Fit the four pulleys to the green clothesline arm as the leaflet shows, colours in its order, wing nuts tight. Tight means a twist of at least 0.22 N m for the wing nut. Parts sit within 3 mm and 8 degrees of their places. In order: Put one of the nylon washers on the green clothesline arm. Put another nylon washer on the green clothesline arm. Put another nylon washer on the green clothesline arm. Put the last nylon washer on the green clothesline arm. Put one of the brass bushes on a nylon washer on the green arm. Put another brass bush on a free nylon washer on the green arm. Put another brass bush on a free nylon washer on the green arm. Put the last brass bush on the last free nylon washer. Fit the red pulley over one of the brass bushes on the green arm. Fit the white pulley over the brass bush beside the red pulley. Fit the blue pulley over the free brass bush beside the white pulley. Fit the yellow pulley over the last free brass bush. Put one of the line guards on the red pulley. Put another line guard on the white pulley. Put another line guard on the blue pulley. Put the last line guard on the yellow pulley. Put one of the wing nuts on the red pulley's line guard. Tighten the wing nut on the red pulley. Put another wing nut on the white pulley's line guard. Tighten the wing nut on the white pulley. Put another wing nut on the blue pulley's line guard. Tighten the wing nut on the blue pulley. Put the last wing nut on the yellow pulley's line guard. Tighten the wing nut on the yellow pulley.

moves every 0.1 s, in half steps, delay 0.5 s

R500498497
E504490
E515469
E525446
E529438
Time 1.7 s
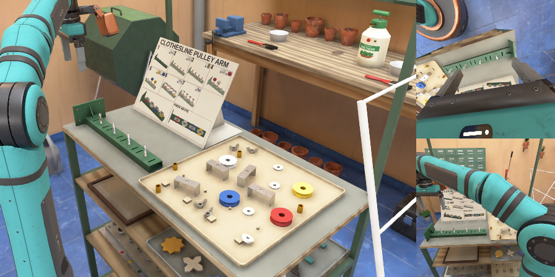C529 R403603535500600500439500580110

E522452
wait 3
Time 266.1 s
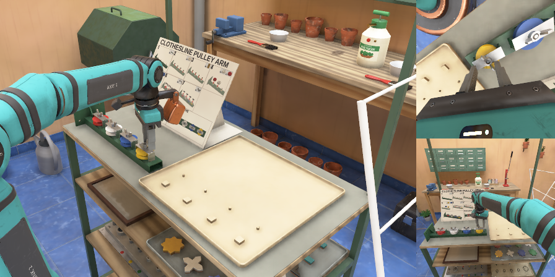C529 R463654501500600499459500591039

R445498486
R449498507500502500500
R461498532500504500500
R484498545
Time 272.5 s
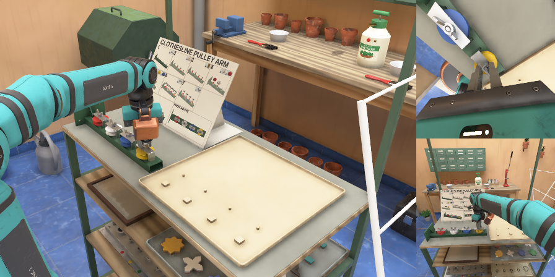C529 R459655502501600500598499520016

R498498498500502500516
hold
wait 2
R498496500500500500538
R491484505500494500500
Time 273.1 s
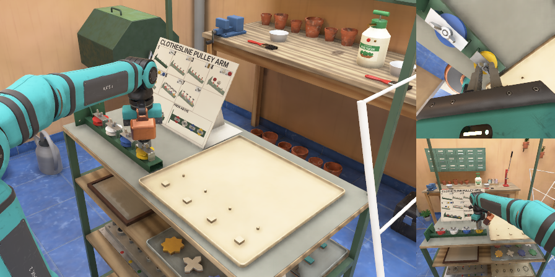C529 R459655502500600500598500518016

R483470515500486500500
R472448530500474500500
R461432541500466500500
R455420546500460500500
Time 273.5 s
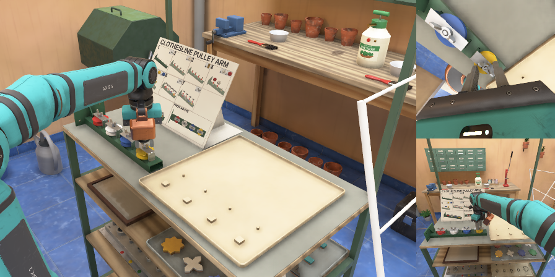C529 R458655501500600500599500517042

R453416548500458500500
R453416550499458502500
R455418549499458502500
R456424546502460501500
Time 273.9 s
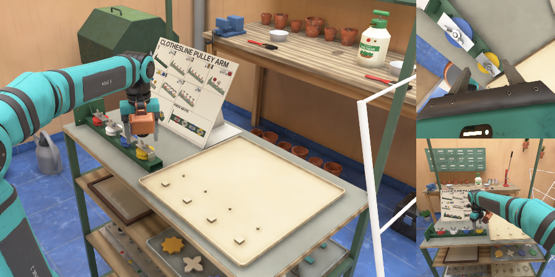C529 R455649505500600500596500527070

R461432542502464501500
R470448530502474501500
R479464519500482500500
R490480508
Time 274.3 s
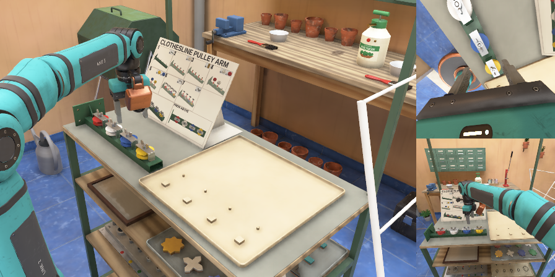C529 R448635513501600500587500548070

hold
hold
hold
hold
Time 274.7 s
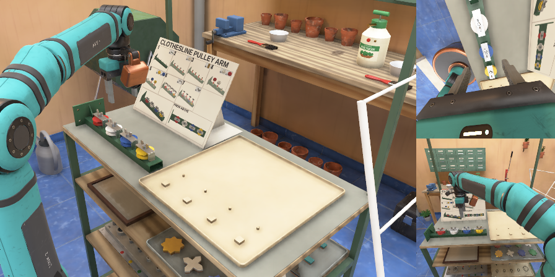C529 R441623522500600500574500567070

hold
hold
hold
hold
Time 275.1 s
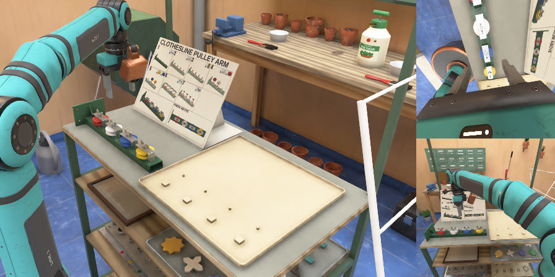C529 R440621523501600500572500570070

hold
hold
hold
hold
